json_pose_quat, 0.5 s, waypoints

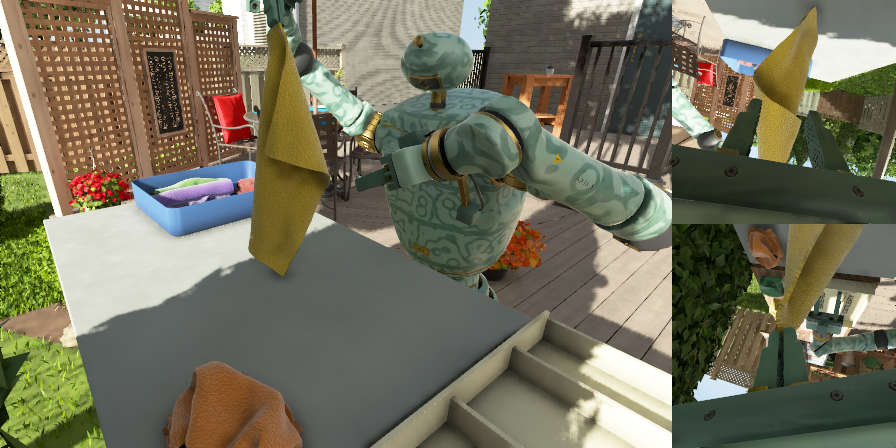R 579 -47 1293, 32 64 -70, -90 -2 -43, 3. L 558 199 1057, 4 -89 -45, 100 5 0, 45. Base. Camera 975 620 1232, -58 -72 -39, -78 62 1
{"right": {"position": [0.579, -0.047, 1.293], "rotation": [0.377, -0.708, 0.591, 0.089], "gripper": 0.003}, "left": {"position": [0.558, 0.199, 1.057], "rotation": [0.381, 0.588, 0.615, -0.362], "gripper": 0.045}, "base": [0.000, 0.000, 0.000]}

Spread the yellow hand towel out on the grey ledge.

{"right": {"position": [0.580, -0.047, 1.294], "rotation": [0.382, -0.704, 0.592, 0.088], "gripper": 0.000}, "left": {"rotation": [0.384, 0.587, 0.614, -0.362]}}
